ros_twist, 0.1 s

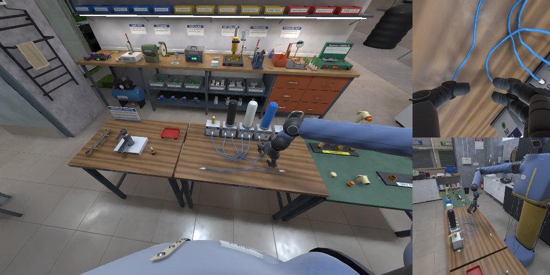R 680 -374 85, 30 -6 -95, 89 38 26, 40, tips 0 -32 159, 15 30 160, -15 31 160. Base. Camera 136 -5 858, 68 3 -74, 4 -100 -1

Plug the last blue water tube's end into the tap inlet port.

twist: {linear: {x: -0.100, y: -0.133, z: -0.040}, angular: {x: 0.19, y: 0.41, z: -0.56}}
gripper: {position: 0.040}
thumb: {thumb_x: 0.000, thumb_y: 0.000, thumb_z: 0.000}
index: {index_x: 0.000, index_y: 0.000, index_z: 0.000}
middle: {middle_x: 0.000, middle_y: 0.000, middle_z: 0.000}
cmd_vel: {linear: {x: 0.000, y: 0.000}, angular: {z: 0.00}}
